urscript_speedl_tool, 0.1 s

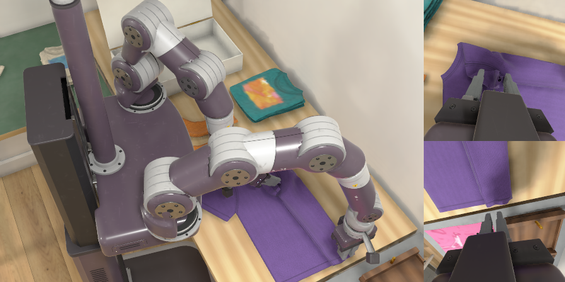R 344 1229 627, -1 100 0, 91 1 42, 13. L 167 1246 882, 60 74 32, 47 1 -88, 45. Base. Camera 1313, 0 78 63, 100 0 0

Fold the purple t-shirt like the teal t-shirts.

speedl(in_tool([0.000, -0.003, -0.004, 0.00, 0.00, 0.00]), a=5) # right
rq_move(221) # right
speedl(in_tool([0.028, -0.003, -0.070, -0.02, -0.31, -0.01]), a=5) # left
rq_move(132) # left
set_base([0.000, 0.000, 0.00])
